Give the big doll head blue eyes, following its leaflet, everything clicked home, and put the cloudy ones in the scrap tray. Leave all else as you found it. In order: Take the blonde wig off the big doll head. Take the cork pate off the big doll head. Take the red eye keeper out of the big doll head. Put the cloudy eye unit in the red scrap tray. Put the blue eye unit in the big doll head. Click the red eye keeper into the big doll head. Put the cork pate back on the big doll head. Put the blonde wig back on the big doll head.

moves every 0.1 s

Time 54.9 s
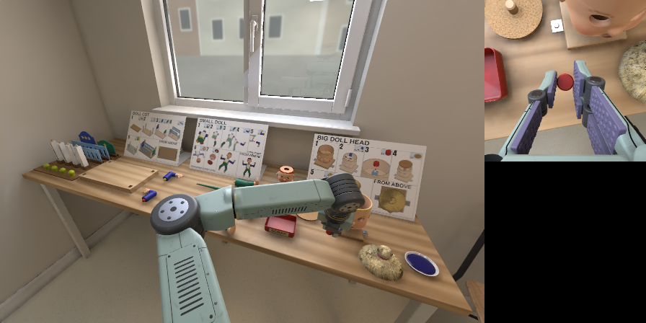C528 R572622363524587542586500449020e468576324 E520528

R500539499e497520500
R500528500e498516500
R500517500
R500508499
hold
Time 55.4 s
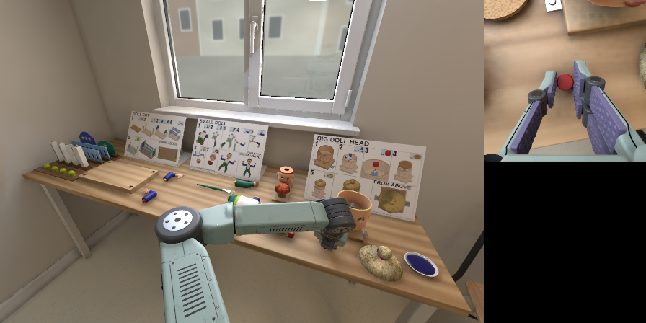C528 R572636363525587542586500449020e467584324 E520528

hold
R500500500500500500514
hold
hold
hold
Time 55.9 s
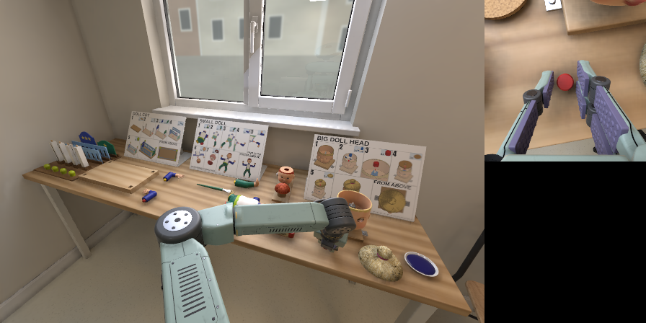C528 R572636363525587542586500449032e467584324 E520528

hold
hold
R500498501
R500491501
R500481500
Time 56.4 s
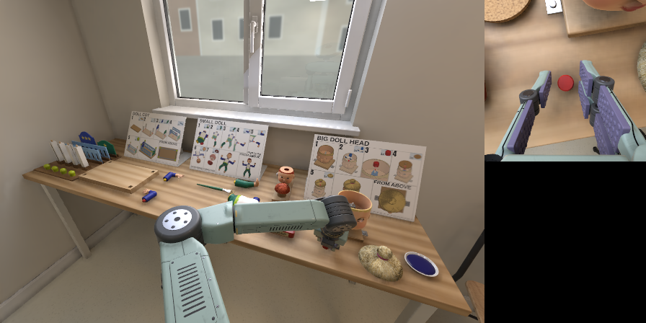C528 R572633363525587542586500449034e467583324 E520528

R500469500
R501459501
R502452502
R504450503499499500500
R508451506499498501500
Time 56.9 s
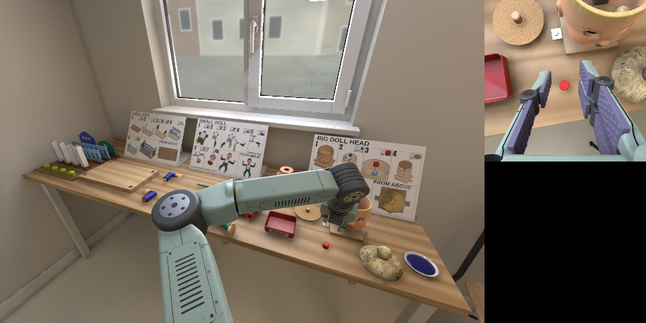C528 R573610364524588542587500450034e469572324 E520528

R512453510499497501500
R521463516499496501500
R529474522498495501497
R536488527498493501500
R538497530498492501496
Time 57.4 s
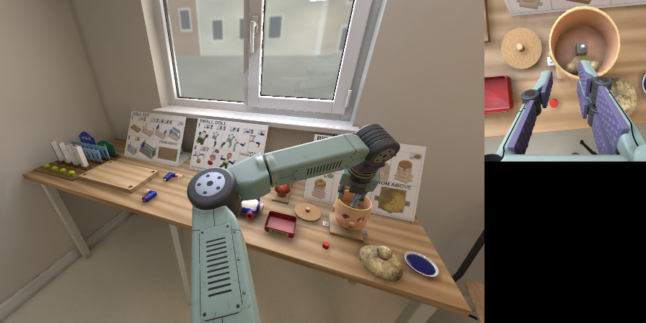C528 R587595374519590540591500458030e487561328 E520528

R537509528498493501500
R531519524499494501500
R518529515
R506534506
R500530501
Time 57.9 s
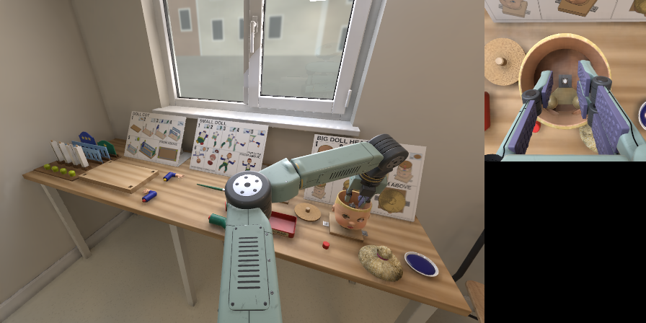C528 R598608383514591539594500465030e504565331 E520528

R500521500
R500510500
hold
hold
R500500500500499500470
hold
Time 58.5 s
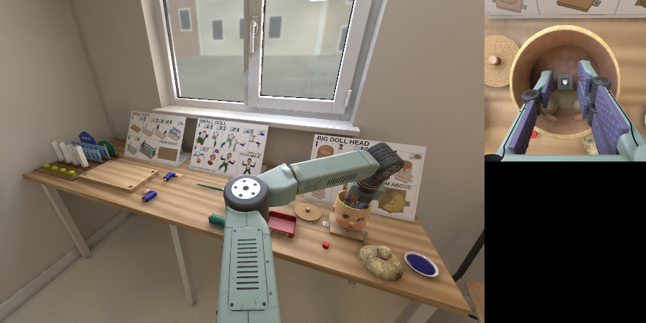C528 R598611383515591540594500465030e503568331 E520528

R500500500500500500500
hold
hold
hold
hold
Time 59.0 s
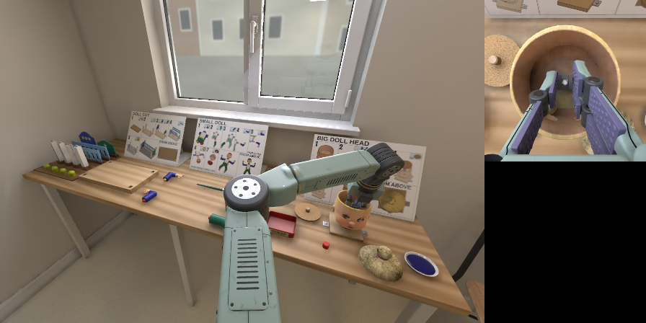C528 R598611383515591540594500465017e503568331 E520528

hold
hold
hold
R500498500
R500490500
R500479500
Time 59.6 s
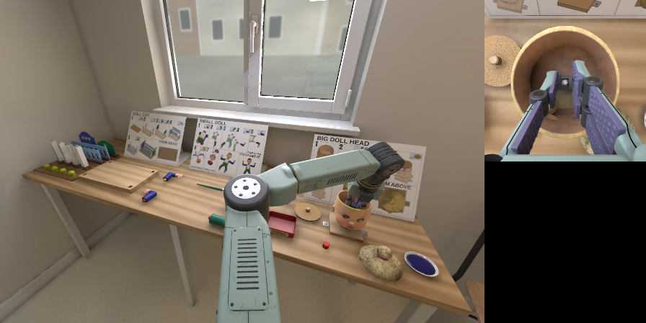C528 R598610383515591540594500465017e503567331 E520528

R500467500
R497461500
R484465501
R468473504
R455485505e461499495
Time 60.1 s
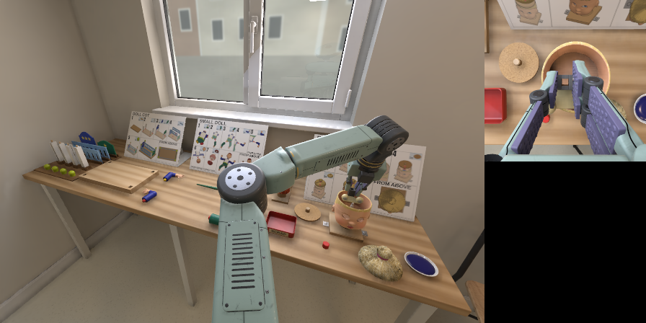C528 R591593383515590540594500465017e499559329 E520528

R448495505
R445500506
R444501506499499500500
R445503505
R446505506
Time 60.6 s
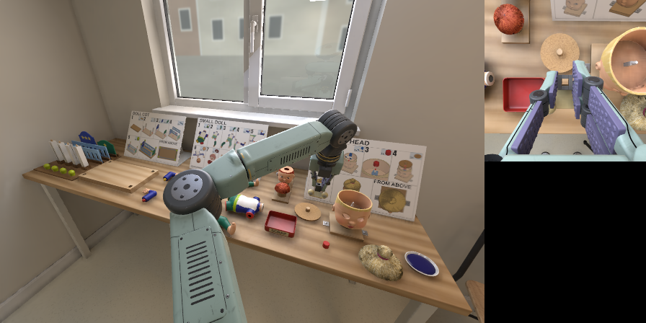C528 R565591386515590540594500466017e475561324 E520528

R448514506
R453524505
R463537504
R474545502e477527491
R485546501e484528494
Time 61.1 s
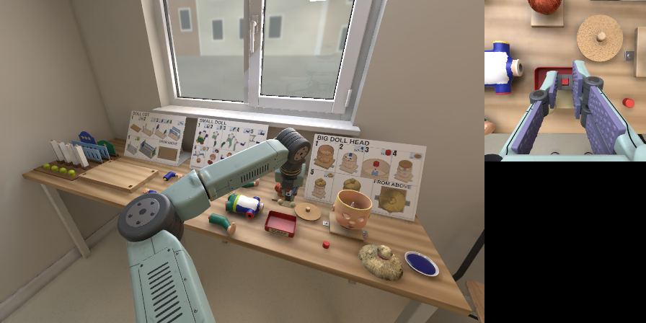C528 R540606388515591540594500466017e457571317 E520528

R493542500
R498531500
R500520500
R499509500
hold
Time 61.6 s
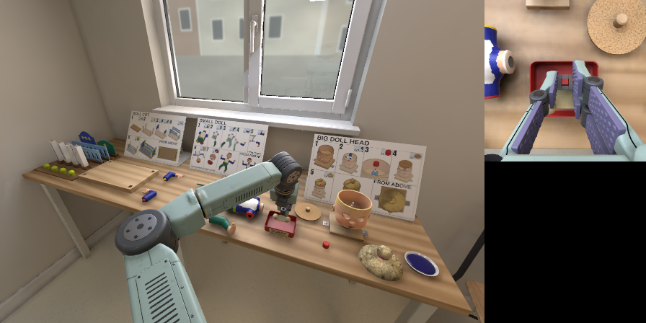C528 R538621388515591540594500466017e454579316 E520528

R500500500
hold
R500501500
R500506500
R500513500
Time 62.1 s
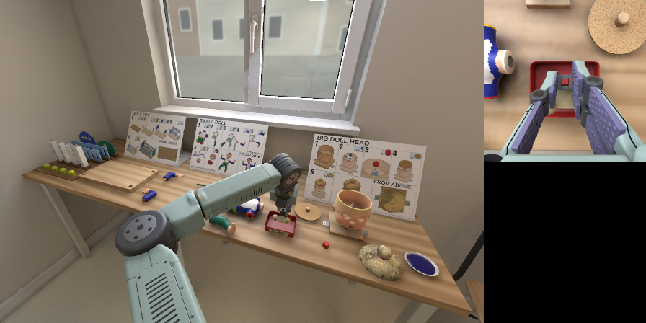C528 R538622389515591540594500466017e454579316 E520528

R501520501
R500522501
R500518500
R500513500500500500513
R500507500
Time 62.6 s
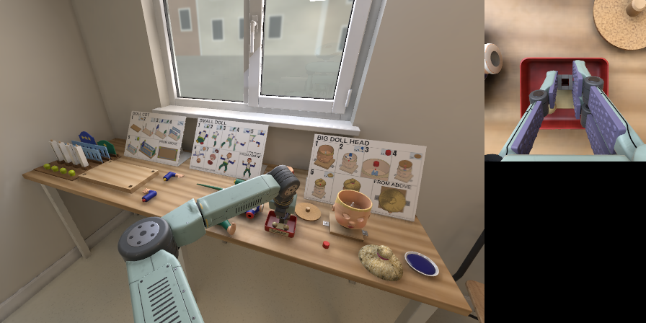C528 R539631389515591540594500466019e454584316 E520528

hold
hold
hold
hold
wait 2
R500492500
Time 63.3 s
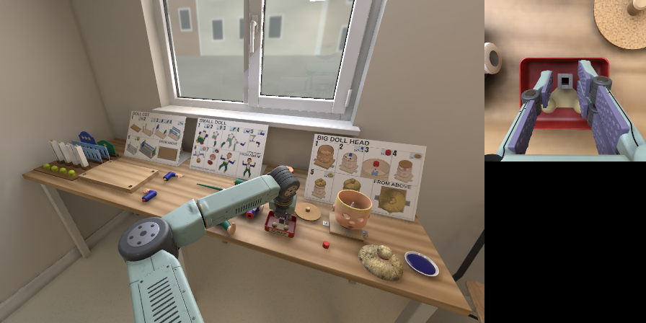C528 R538631389514591540594500466030e454584316 E520528

R500482500500499500500
R498469501501498500500
R495460503502496500500
R490456506504491499500
R487455508506487499500
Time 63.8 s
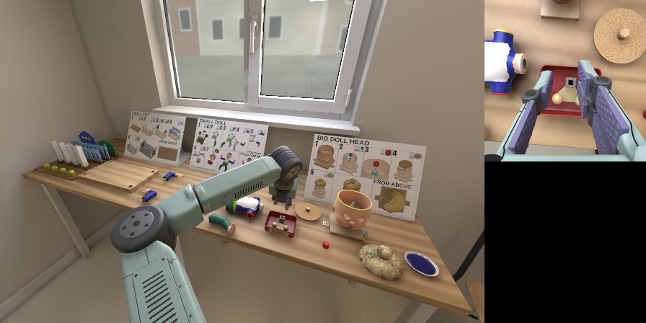C528 R536613390511589545597500475030e454576316 E520528

R486461508507487499500
R487467508507488499500
R489477506505490499500
R493484504503493499500
R497492502
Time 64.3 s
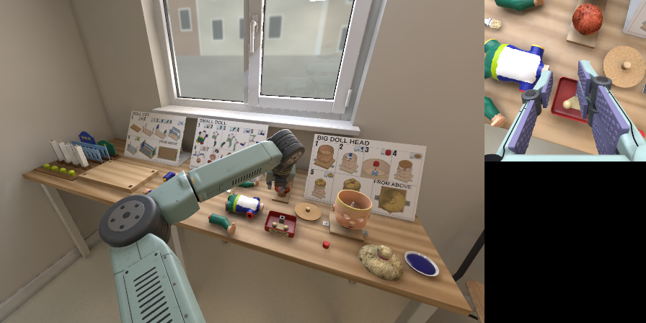C528 R530599393504584554600500493030e453567314 E520528

R499498501501499500500
hold
hold
hold
R500500500 B501502499
B502505497
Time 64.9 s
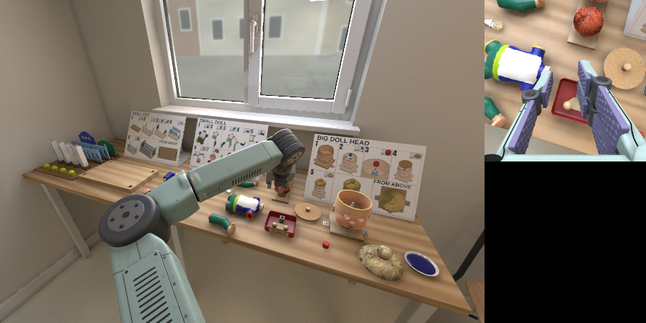C528 R530599394504584555600500493030e453567314 E520528

B503509495
B505512493
B506516491
B508519489
B509523487
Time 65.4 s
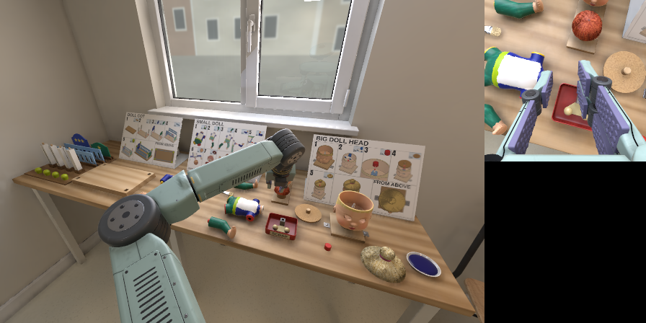C528 R530599393504584554600500493030e452567315 E520528

B510526486
B512529484
B513531482
B514533480
B515536479
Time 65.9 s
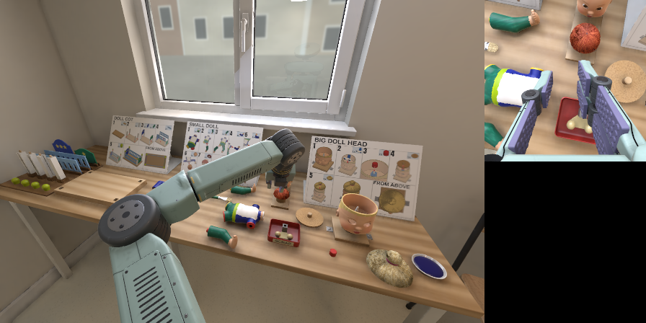C528 R530599393504584554600500493030e453567313 E520528

B516539478
B516540477
B517542476
B518543476
B519545474
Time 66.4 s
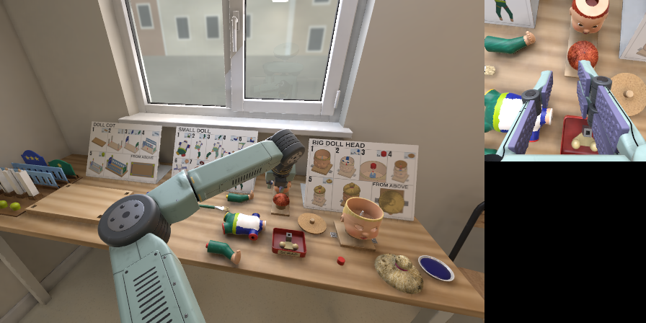C528 R530599394504584555600500493030e453567314 E520528

B519545474
B518544474
B519546474
B519547473
B519545474
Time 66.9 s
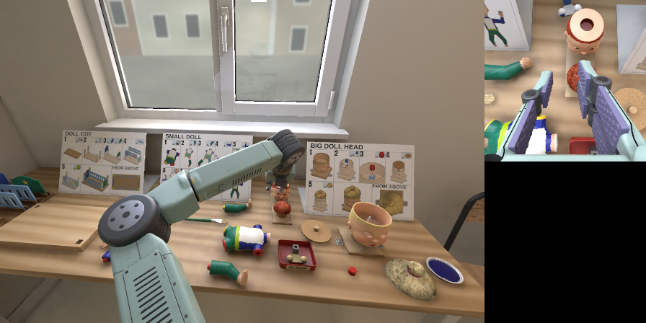C528 R530599393504584554600500493030e453567313 E520528

B518543475
B518544475
B517543476
B517541476
B517539477
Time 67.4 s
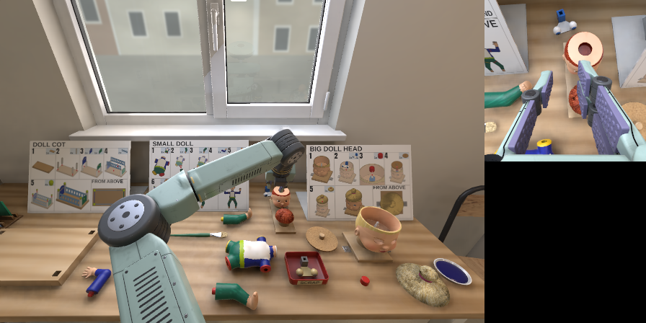C528 R530599394504584554600500493030e453567314 E520528

B516537479
B514535480
B513533481
B512530483
B511527485
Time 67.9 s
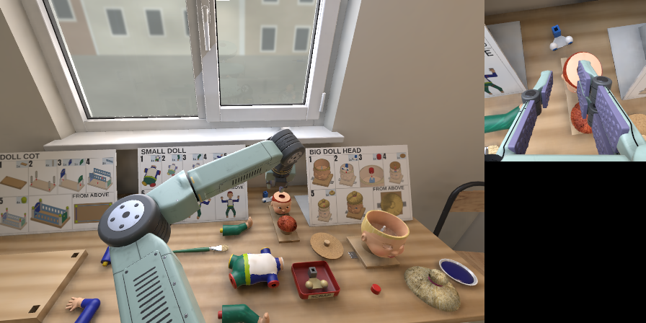C528 R530599394504584554600500493030e453567314 E520528

B510523487
B508520488
B507517490
B505514492
B504511494
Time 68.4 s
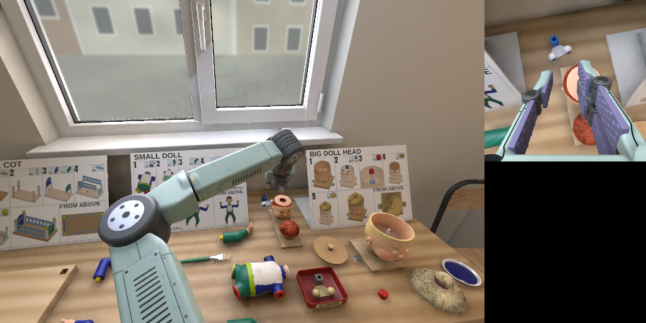C528 R530599393504584554600500493030e453567313 E520528

B502507496
hold
hold
hold
R500503506500497500500
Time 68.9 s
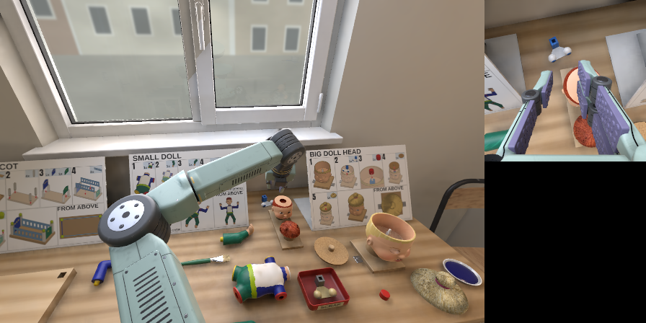C528 R530599394504584554600500493030e453567314 E520528

R499506514501494500500
R499510523501490500500
R498514529501486500500
R497518533501484500500
R497520533501484500500
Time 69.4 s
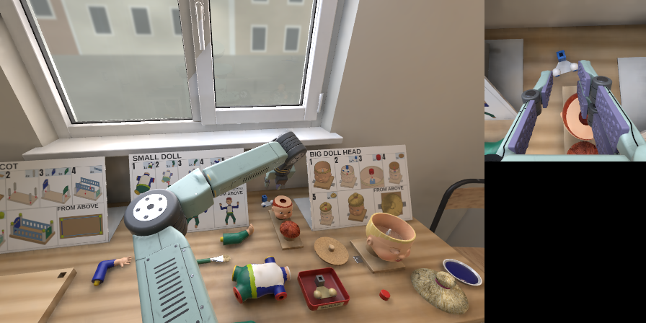C528 R529605406493583555599500513030e461568320 E520528

R497524531500485500500
R496527528499487500500
R494530523498489499500
R494531517497491499500
R495527512497493499500
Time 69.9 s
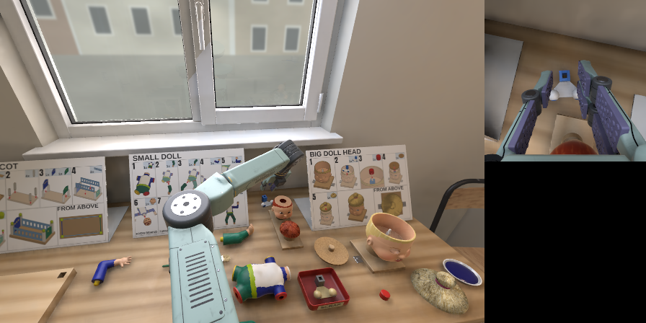C528 R527619419482585549594500535030e473574326 E520528

R497519508498496499500
R498510504499498499500
hold
hold
R500500500
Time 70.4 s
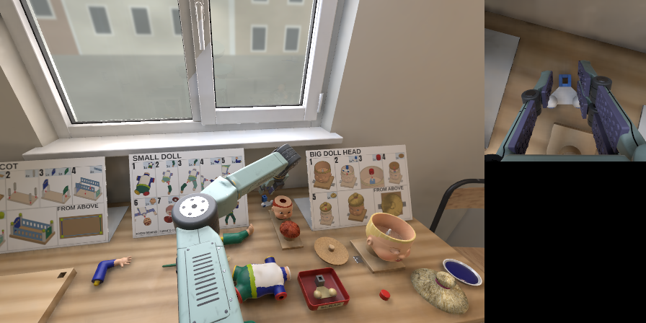C528 R526625421481587546592500538030e476577327 E520528

hold
R500504501498500499500
R500508501496500499500
R500510501495500498500
R500511500495500498500
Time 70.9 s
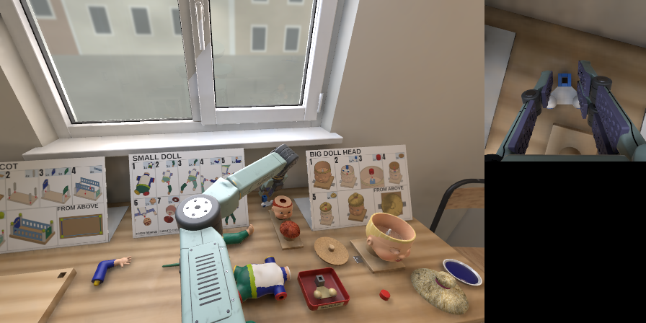C528 R526628422483589541592500538030e477578328 E520528

R499510500495500498500
R500510501494500498500
R500509501495500498500
R500508500496500498500
R499505500
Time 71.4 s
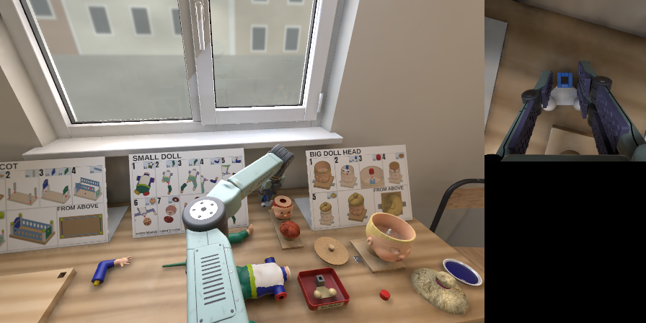C528 R526633422486593533592500538030e480581329 E520528

hold
hold
R500500500500500500470
hold
hold
hold
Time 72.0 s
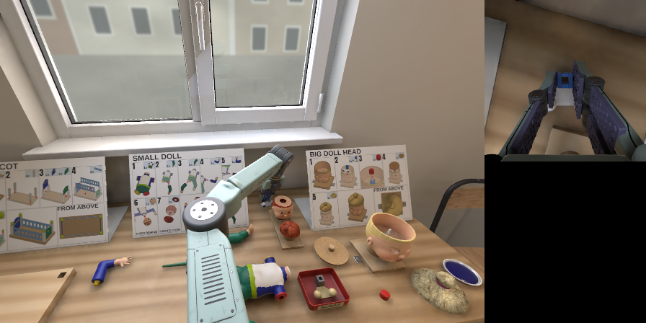C528 R526633422486593533592500538018e481581329 E520528

hold
hold
hold
hold
hold
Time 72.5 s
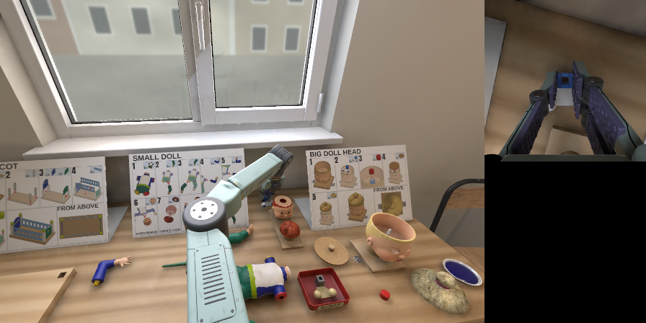C528 R526633422486593533592500538017e481581329 E520528

hold
R500494499503500501500
R501487499506500502500
R501478497509500504500
R502472496510501505500
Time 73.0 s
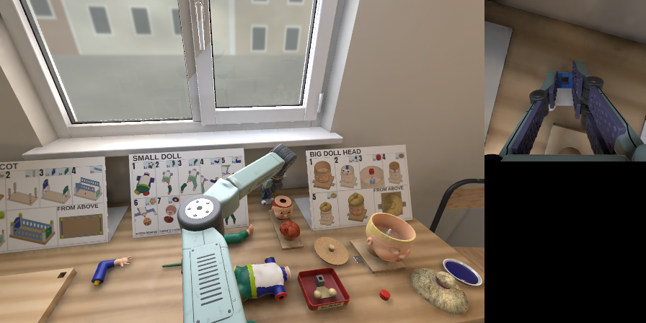C528 R526628422483590540592500538017e478578328 E520528

R503462493511503505500
R505455488510504504500
R508454480508505503500
R512458473506506502500
R516469465502506501500
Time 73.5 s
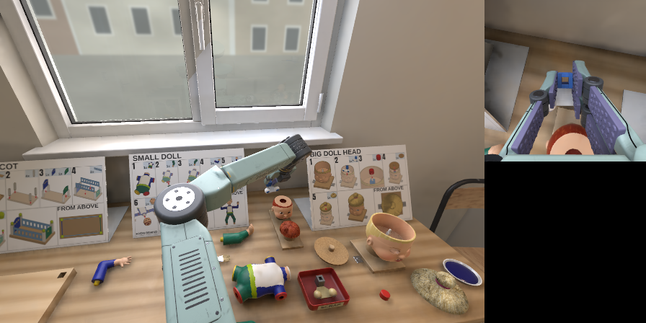C528 R529608415481581556595500532017e469567324 E520528

R520479458498506500500
R525485454496506499500
R527488456495505499500
R533490458494505499500
R537492461494504499500
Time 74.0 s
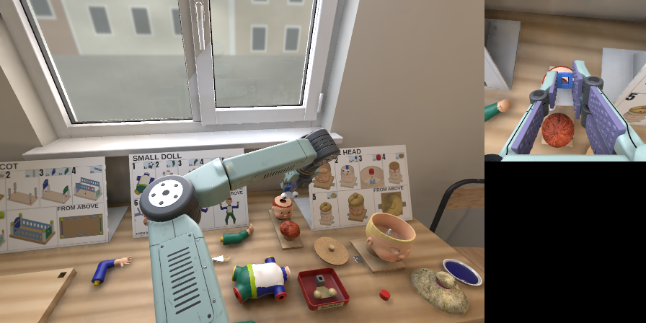C528 R543597390488583555598500521017e468561321 E520528

R541493465494503499500
R545494467495502499500e530496511
R546496472495502499500e535498512
R548497474495501499500
R549497475495501499500
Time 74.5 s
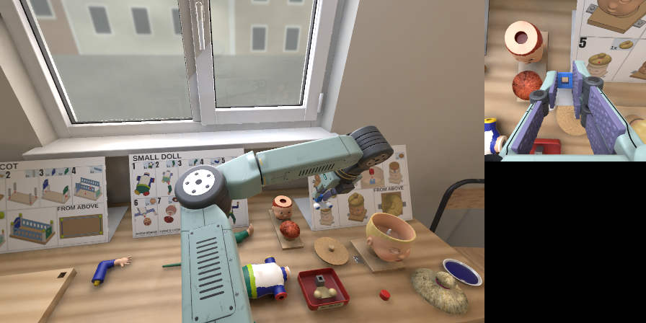C528 R566594374492588547599500517017e484558326 E520528

R548497476496501499500
R548497476496501499500
R549497475496501499500
R548497476496501499500
R548498476496501499500
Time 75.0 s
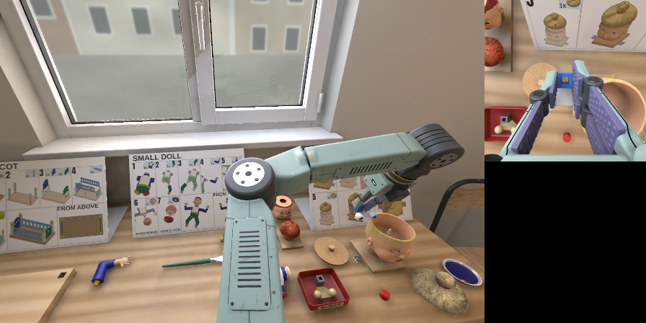C528 R589593362493591541599500516017e508556329 E520528

R545499478496501499500
R542501479497501499500
R530506485498501499500
R516511491e514509500
R506508497
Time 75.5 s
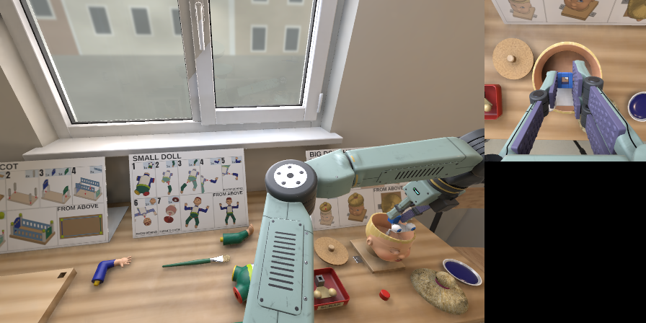C528 R609595352495593536599500514017e524557327 E520528

hold
R500500500
hold
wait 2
R500501500
R500503500
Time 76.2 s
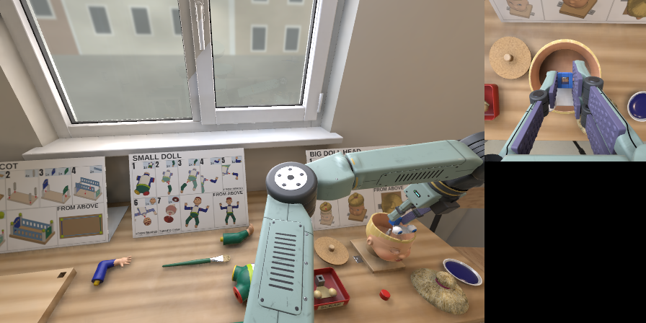C528 R610596352495593536599500514017e525558327 E520528

R500505500
R500506501
R500506501
R500506500
R500506500
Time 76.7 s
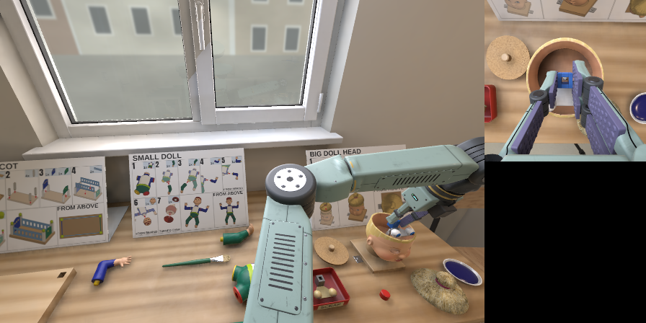C528 R610599352495593536599500514017e524559328 E520528

R500506500
R500506500
R500506500
R500505501
R500505500
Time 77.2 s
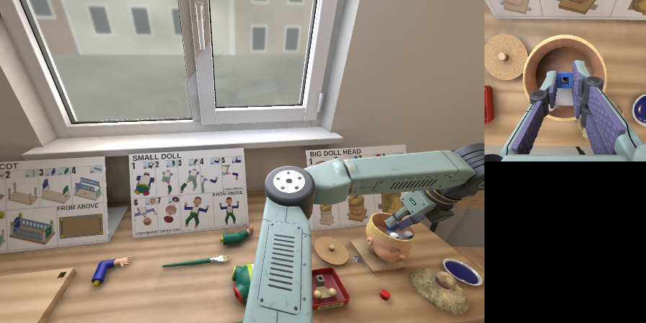C528 R610602352495593536599500514017e524561328 E520528

R500506500
R500506500
R500506500
R500505500
R500506500
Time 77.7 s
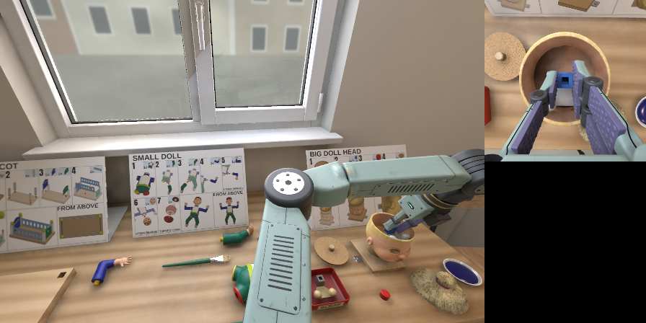C528 R610605352495593536599500514017e524562328 E520528

R500506500
R500506500
R500506500
R500506500
R500506500
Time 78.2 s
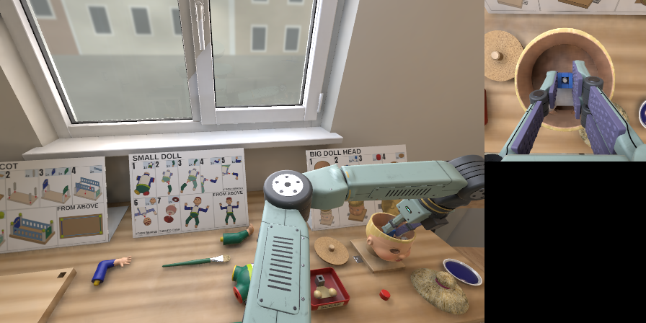C528 R610608352495593536599500514017e524563329 E520528

R500506500
R500506500
R500505500
R500504500
hold
